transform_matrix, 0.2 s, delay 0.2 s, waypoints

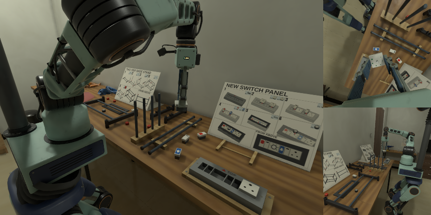R 352 -234 260, -1 1 -100, 77 64 0, 45. Base. Camera -124 -544 445, 71 61 -36, 65 -76 1
matrix: -0.643 0.766 -0.010 0.352 0.766 0.643 0.013 -0.234 0.016 0.000 -1.000 0.260; gripper: 0.045
base: 0.000 0.000 0.000

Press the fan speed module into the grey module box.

matrix: -0.932 0.362 -0.010 0.338 0.362 0.932 0.004 -0.336 0.010 0.000 -1.000 0.203; gripper: 0.034
base: 0.000 0.000 0.001
